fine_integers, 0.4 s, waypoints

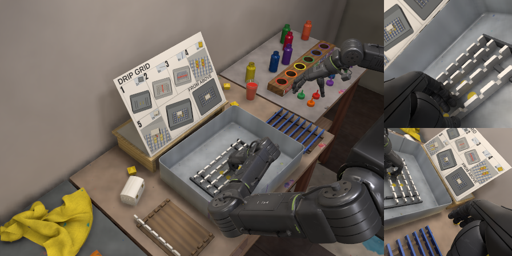R 433 -329 240, 0 0 -100, 86 51 0, 81, tips 13 -10 103, 18 89 104, 3 90 105, -11 90 102, -24 88 86. L 479 -19 36, -2 3 -100, -100 -4 2, 13, tips 12 -26 105, 20 -52 105, 5 -52 105, -9 -36 48, -18 -35 43. Base. Camera 14 691 1060, 50 -51 -70, -71 -70 0
43315,-32944,24005,-15576,-27230,16,8060,1268,-1043,10328,1773,8904,10425,334,8965,10526,-1052,8997,10215,-2367,8790,8573,47904,-1864,3551,-22599,21689,527,1303,1197,-2644,10470,1975,-5177,10501,525,-5237,10471,-858,-3618,4759,-1849,-3460,4300,0,0,0

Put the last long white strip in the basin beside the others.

43348,-32949,23995,-15580,-27235,42,8060,1252,-1034,10329,1776,8898,10428,330,8961,10529,-1056,8989,10218,-2367,8783,8577,47853,1395,10370,-20447,23780,532,1365,1213,-2626,10474,1973,-5218,10516,523,-5276,10482,-855,-3262,5240,-1760,-3361,4821,-5,-14,-1
